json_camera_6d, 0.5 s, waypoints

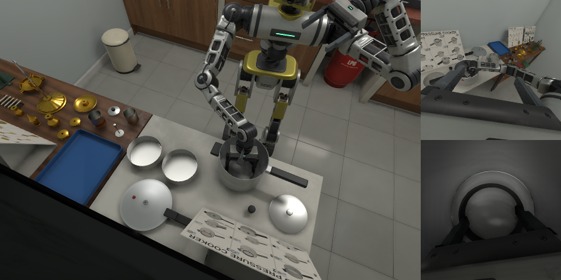R 130 124 995, -3 73 69, -100 -6 2, 102. L 335 -328 713, -83 53 18, -42 -80 43, 110. Base. Camera 941, 2 -51 -86
{"right": {"position": [0.130, 0.124, 0.995], "rotation": [-0.053, 0.685, -0.727, -0.998, -0.058, 0.017], "gripper": 0.102}, "left": {"position": [0.335, -0.328, 0.713], "rotation": [-0.368, -0.282, -0.886, -0.418, -0.801, 0.429], "gripper": 0.110}, "base": [0.000, 0.000, 0.000]}

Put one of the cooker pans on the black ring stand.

{"right": {"position": [0.130, 0.124, 0.996], "rotation": [-0.053, 0.685, -0.727, -0.998, -0.059, 0.017], "gripper": 0.088}, "left": {"position": [0.335, -0.328, 0.713], "rotation": [-0.368, -0.282, -0.886, -0.418, -0.801, 0.429], "gripper": 0.110}, "base": [0.000, 0.000, 0.000]}
